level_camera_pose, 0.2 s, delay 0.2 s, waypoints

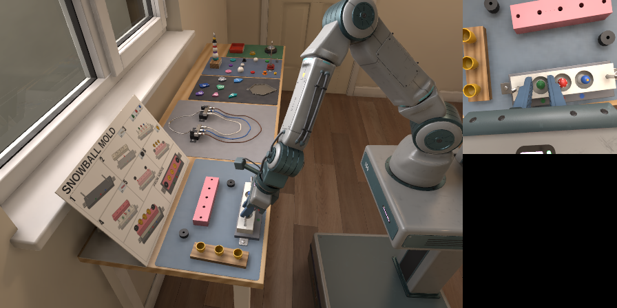R 24 687 569, -41 91 9, 22 0 98, 24. Base. Camera 740, -2 64 76, 100 3 0
R506672392459591509522500598024 B500500500

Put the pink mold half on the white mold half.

R502668395467593515541500591033
